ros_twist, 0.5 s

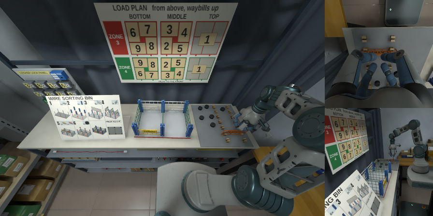R 374 -306 975, 0 0 -100, 70 71 0, 22, tips 0 -21 157, 20 0 157, 0 21 157, -21 0 157. Base. Camera 17 165 1552, 65 2 -76, 2 -100 0

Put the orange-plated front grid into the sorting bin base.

twist: {linear: {x: 0.002, y: -0.001, z: -0.101}, angular: {x: -0.08, y: -0.01, z: 0.00}}
gripper: {position: 0.017}
thumb: {thumb_x: 0.000, thumb_y: 0.008, thumb_z: 0.000}
index: {index_x: -0.008, index_y: 0.000, index_z: 0.000}
middle: {middle_x: 0.000, middle_y: -0.008, middle_z: 0.000}
ring: {ring_x: 0.008, ring_y: 0.000, ring_z: 0.000}
cmd_vel: {linear: {x: 0.000, y: 0.000}, angular: {z: 0.000}}
